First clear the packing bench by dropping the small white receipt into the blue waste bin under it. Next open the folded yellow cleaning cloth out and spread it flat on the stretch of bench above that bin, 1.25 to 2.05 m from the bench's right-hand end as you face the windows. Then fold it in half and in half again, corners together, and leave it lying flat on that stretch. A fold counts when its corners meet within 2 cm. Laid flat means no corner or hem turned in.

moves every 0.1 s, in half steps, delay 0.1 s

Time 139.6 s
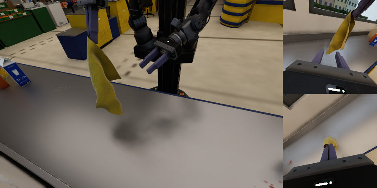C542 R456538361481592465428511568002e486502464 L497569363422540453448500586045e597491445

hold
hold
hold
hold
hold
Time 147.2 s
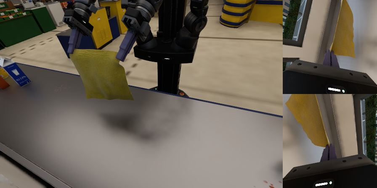C542 R423553379470567432472426439002e467487504 L476552355446565446527574561002e572488449

hold
R499500504500500500500
hold
hold
hold
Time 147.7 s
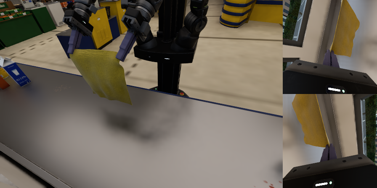C542 R423553379470567432472426439002e467487504 L476552355446564446527574561002e572488450

hold
hold
hold
hold
hold
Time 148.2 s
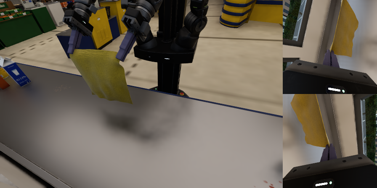C542 R423553379470567432472426439002e467487504 L476552355446564446527574561002e572488450

hold
hold
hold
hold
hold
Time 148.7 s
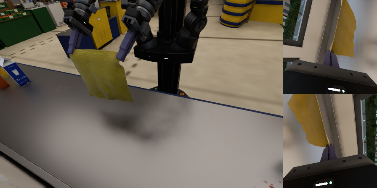C542 R423553379470567432472426439002e467487504 L476552355446564446527574561002e572488450

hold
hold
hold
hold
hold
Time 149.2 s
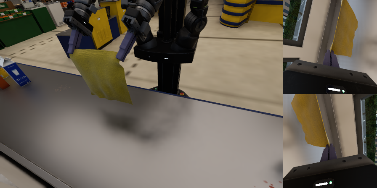C542 R423553379470567432472426439002e467487504 L476552355446564446527574561002e572488450

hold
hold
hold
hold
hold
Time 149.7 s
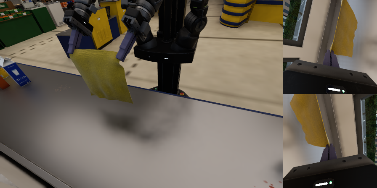C542 R423553379470567432472426439002e467487504 L476552355446564446527574561002e572488450

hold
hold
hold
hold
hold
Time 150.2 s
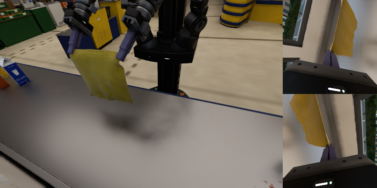C542 R423553379470567432472426439002e467487504 L476552355446564446527574561002e572488450

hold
R487502472 L490504470
R470506437 L475508437
R458514409 L463516407
R452516396 L455516393
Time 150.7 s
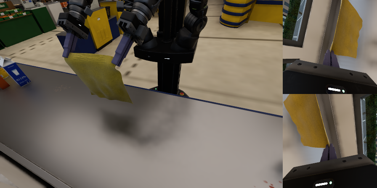C542 R418554370470568433472426438002e467489496 L472554346446565446528574561002e567490445

R452522396 L457520394e433566423
R458530413 L463528411e443568436
R482558468 L488556465
R509588523 L512588519
R526598555 L529598554
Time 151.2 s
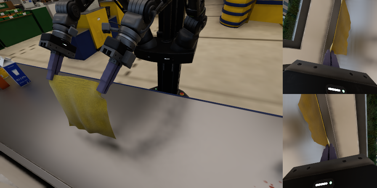C542 R410566351470568433472426439002e463501473 L463566327446565446528574561002e553505428

R530600567 L533600564
R532584572500502500500 L536584569498498499500
R534562575 L536562574
R534548579501502503500 L537548578498498499500
R535544577 L537546578499498497500
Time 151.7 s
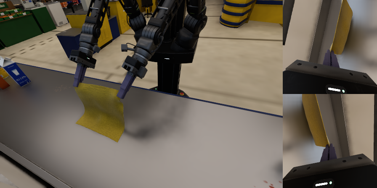C542 R418588369469566432472425440002e468495478 L472588345446564445527575560002e557499434

R537544578499504502500e536484513 L537546576499496497500
R535546577e532488512 L535544576
R532548572501502503500e529494502 L532546572498498499500
R533550566500502504500 L531550565496496499500e481498521
R529554560499504504500 L527556559495496496500
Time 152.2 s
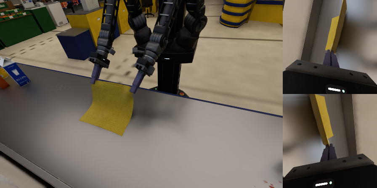C542 R427601389466565432473424441002e477491482 L481601365448563442526576560002e555494444

R526558555499504504500 L526560555495496496500
R522556549499504504500 L522556549494494498500
R522550545499504504500 L521550546496494499500
R521546540499502504500 L519546541497496497500
R519540535499502504500 L516540536497496497500
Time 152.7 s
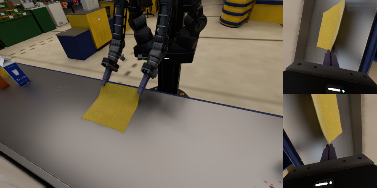C542 R434616403461563433473422443002e484495473 L488616379453562437525578558002e545497448

R513532528499504504500 L513532528496496499500
R511524521 L510524523496498499500
R508514514 L506514513
hold
hold
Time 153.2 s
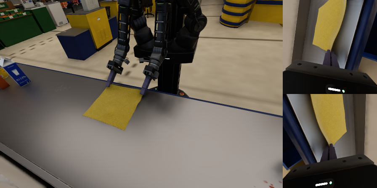C542 R436623409459562433474421444002e488501465 L490623385455561434525579556002e537501450

hold
hold
hold
R503496499
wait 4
R502498501499500502514 L501498503500500500514
hold
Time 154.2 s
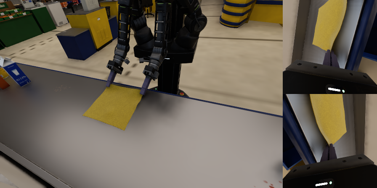C542 R437623409459562433474422444002e488500466 L490623385455561435525579556002e537501450

R501500503
L502500501
hold
hold
R501494503500502496500 L504496501503498499500
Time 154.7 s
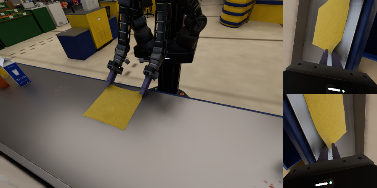C542 R436623409458561433474421444016e488501465 L490623385455561435525579556016e537501450

R502488505498504489500 L507490505507496494500
R502480511493510478506 L512482509515494484507
R502472518491516467500 L518476513524490477500
R501468515491522456514 L518474515530490477521
R498470510490530447500 L511476511531492480500
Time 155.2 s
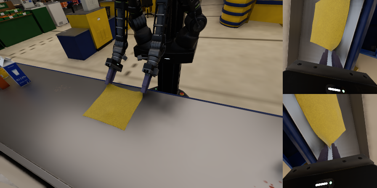C542 R437619411463565433458425450016e480495475 L493620386466572440530569566017e541496458

R494478498494540438515 L501478498529494485526
R490486488499548429500 L492484486526498495500
R489490483501546434508 L490492481522500500523
R493492485503538448500 L492496482515502501500
R496492488502532456500 L492496486513502501500
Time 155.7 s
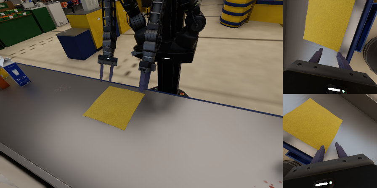C542 R435615409481579441409463480047e462491495 L492615384476588460534547582061e540495463

R495492490500530460509 L494494487512502502514
R492492488501534453500 L490494486512502502500e497508473
R494492483500540444500e448526514 L489494483516500502500
R493490478500546438508e459526501 L488494481518500503509
R495488473502550432500e462528492 L487494478518502503500
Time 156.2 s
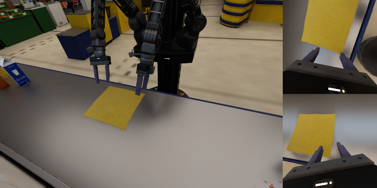C542 R432613406497584446400502509055e449496501 L489614381474592470535538586081e539497456

R492492471506558434508e470526482 L484496475519502501500
R489500468512566447500 L480500475519502496500
R489510466521572461507 L478506474514502490500
R493516467530572477500 L480512475509502486500
R492520469537570486508 L479516477508502486500
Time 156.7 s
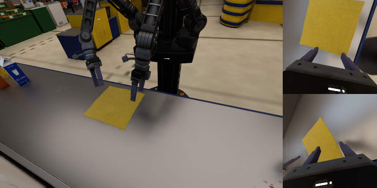C542 R429613397513585449442549565079e445501493 L483614373477597488537520591090e534505445

R492522469540574490500 L477516476508502484500
R491522467544580491504 L474516473508500484500
R493520467544582491500 L474518473506500483500
R496520471542578490500 L475516476506502483500
R498516478533560491500 L479512481505502487500
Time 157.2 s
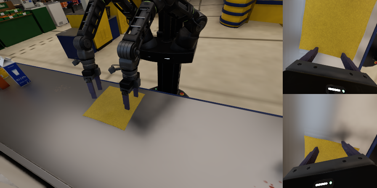C542 R426619388499598482509518598091e463508464 L476619366493600497540506592090e524524437

R501510485521540495500 L485506488503500493500
R502504494510522497500 L493500497
L500498500500500500500
hold
hold
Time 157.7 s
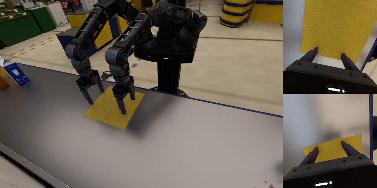C542 R426622384501600500542499591091e466522452 L473621363500600500540500592090e522535430

hold
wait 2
L504498501
hold
hold
R516508502 L507508503
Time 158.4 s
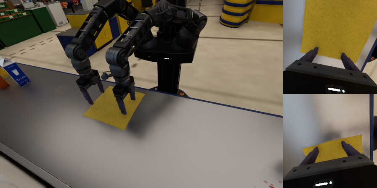C542 R426622384501600500542500591091e466521452 L473622363500600500540500592090e522535430

R528518504 L511518504
R526520504500498500500 L511522504
R516518502 L507520503
R507516503 L504516501
R504510501 L502510501
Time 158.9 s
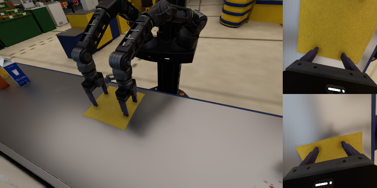C542 R431627385501600500541500591091e468521451 L475627363500600500540500592090e522535431

hold
R502508501
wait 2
R501506503 L502506501
hold
R504504501500500500490 L504508501500500500490
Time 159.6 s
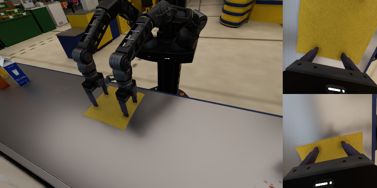C542 R431627385501600500541500591091e468522451 L475627363500600500540500592090e522536430

hold
R504506501500500500490 L504506500500500500490
R504506500 L506506500
R506506500500500500490 L506506500500500500490
R506506502500500500490 L506506500500500500490
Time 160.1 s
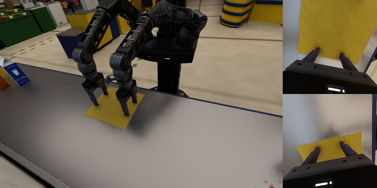C542 R431627384500600500541500591081e468522451 L475627363500600500540500591077e522536430

R506504500500500500490 L506506500500498500490
R506506500500500500490 L506506500500498500490
R504506501500500500490 L506504500500500500490
R504506501501500498490 L506504500500500500490
R504504501501500498490 L504504501500500500490
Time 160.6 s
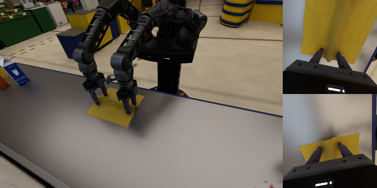C542 R432627384500600500541500591061e469522451 L476627362500600500540500592051e522535430

R506506502500500500490 L504506501500500500490
R506506502500500500490 L506506500500500500490
R506504502500500500490 L506506500501500498490
R504506501500500500490 L506508500501500498490
R504506500500500500490 L506506500500500500490
